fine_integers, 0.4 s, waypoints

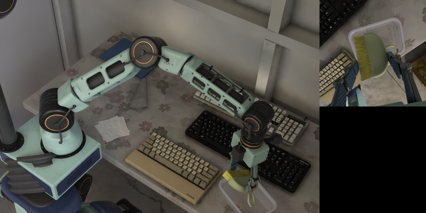R 248 -551 149, 2 5 -100, -40 -92 -5, 74. Base. Camera -599 -873 1332, 56 42 -71, 60 -80 0
24821,-55087,14936,-30236,6313,-136,7417,0,0,0

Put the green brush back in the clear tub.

24922,-54984,13304,-30314,6338,-97,7142,-14,-17,0
